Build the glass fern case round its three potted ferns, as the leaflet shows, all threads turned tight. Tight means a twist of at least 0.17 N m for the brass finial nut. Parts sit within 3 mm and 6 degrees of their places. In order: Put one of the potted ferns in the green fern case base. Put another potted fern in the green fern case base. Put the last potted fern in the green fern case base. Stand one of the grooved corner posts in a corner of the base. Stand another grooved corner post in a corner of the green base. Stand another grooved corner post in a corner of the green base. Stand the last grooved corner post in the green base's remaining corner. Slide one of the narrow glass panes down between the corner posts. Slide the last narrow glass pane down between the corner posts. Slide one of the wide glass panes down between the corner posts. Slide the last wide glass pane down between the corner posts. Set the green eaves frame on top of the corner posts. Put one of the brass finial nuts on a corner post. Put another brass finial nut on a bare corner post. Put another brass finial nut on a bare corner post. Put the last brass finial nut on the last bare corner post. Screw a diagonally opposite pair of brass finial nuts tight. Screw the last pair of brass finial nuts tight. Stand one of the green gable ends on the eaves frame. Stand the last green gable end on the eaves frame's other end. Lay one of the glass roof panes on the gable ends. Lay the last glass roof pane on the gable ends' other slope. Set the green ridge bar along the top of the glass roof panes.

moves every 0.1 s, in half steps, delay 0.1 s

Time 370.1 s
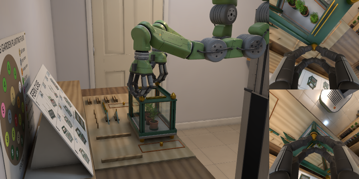C516 R525583578494600494577500436009t519489643i518513645m482505640r482495640e590549620 L504583517494600495566500425008t519511643i518487646m482495642r482505642e581538534

R495506513500614500500 L494506516500614500500
R499506516500614500500e502498499 L498506518500612500500
R502506516500614500500e503490500 L501506519498612501500i500540473r500471480
R504506517500612500500i500463475e503488500 L506506518498612501500
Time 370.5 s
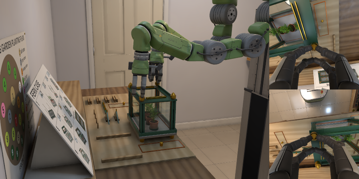C516 R524583581491600501492500400009t519489643i518513645m482505640r482495640e590548620 L503583520492600503477501403008t519511643i518487646m482495642r482505642e581541533

R508506514500612500500e503484500 L508506519498612501500
R510506515502612499500e503482500 L512506516500612500500
R514506512502614499500e503478500 L515506514501612502500
R516506508502614499500e502480499 L517506510501614502500
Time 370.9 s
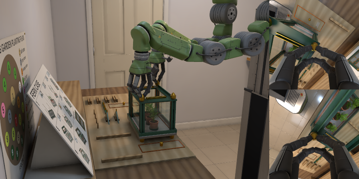C516 R525583584494600506428500431008t519489643i518513645m482505640r482495640e591546620 L504583523496600507418501443008t519511643i518487646m482495642r482505642e580541533

R517506507502612499500e500486500 L519506509501612502500
R516506506502598499500e496496498 L516506506500598500500
R514506502502580499500e496502498 L515506504500580500500
R510506500502550499500 L512506504501550502500
